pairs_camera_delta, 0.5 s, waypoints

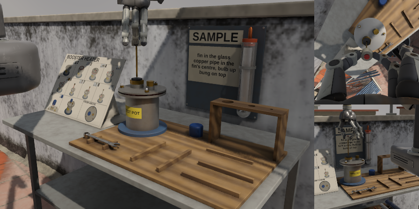R -75 -238 1027, 0 97 26, 0 26 -97, 29, tips 0 -27 175, 30 96 176, 0 26 178, -30 95 176. Base. Camera 385, 0 -97 -26

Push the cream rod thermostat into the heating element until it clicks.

position x=+0 y=+60 z=+17 rotation rx=+0.1 ry=+0.0 rz=+0.0 grip=-15 thumb thumb_x=+0 thumb_y=+19 thumb_z=-7 index index_x=+0 index_y=+0 index_z=+0 middle middle_x=+0 middle_y=-30 middle_z=-12 ring ring_x=+0 ring_y=+0 ring_z=+0 | base forward=+0 left=+0 turn_left=+0.0
